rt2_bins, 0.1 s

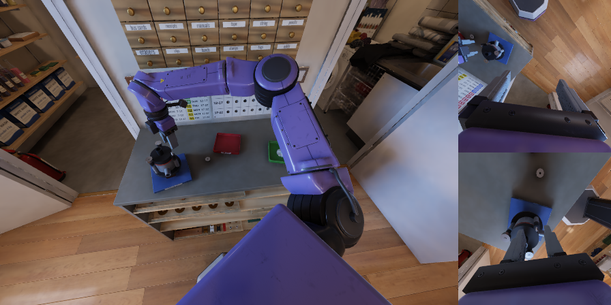R 560 -136 209, 0 -1 -100, -99 -14 0, 38. L 540 171 484, 0 0 -100, 0 100 0, 94. Base. Head -40 50. Camera 109 -49 630, 49 -41 -77, -64 -77 0

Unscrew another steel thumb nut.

0 131 144 126 129 127 90 151 128 128 128 128 128 128 0 128 128 128 128 128
